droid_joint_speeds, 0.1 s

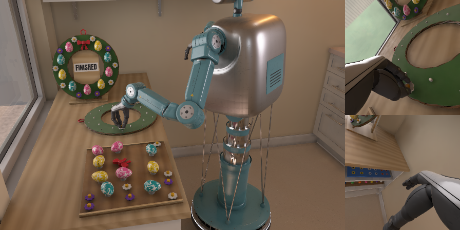R joints 30 17 -14 134 13 -115 24, 442 -203 202, 0 0 -100, 100 0 0, 96, tips 15 -12 123, 21 106 124, 4 106 125. L joints -16 36 22 117 32 -67 16, 375 461 47, 0 0 -100, -96 -26 0, 6, tips 14 -34 124, 25 -57 127, 6 -52 124. Torso joints 332. Base. Camera -621 1267 719, 58 -69 -44, -77 -64 -1

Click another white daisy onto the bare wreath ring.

[0.00, 0.00, 0.00, 0.00, 0.00, 0.00, 0.00, 0.00, 0.000, 0.000, 0.000, 0.000, 0.000, 0.000, 0.000, 0.000, 0.000, -0.01, -0.04, -0.03, -0.05, -0.04, 0.08, -0.02, 1.00, 0.000, 0.000, 0.000, 0.000, 0.000, 0.000, 0.000, 0.000, 0.000, 0.000, 0.000, 0.000, 0.00]
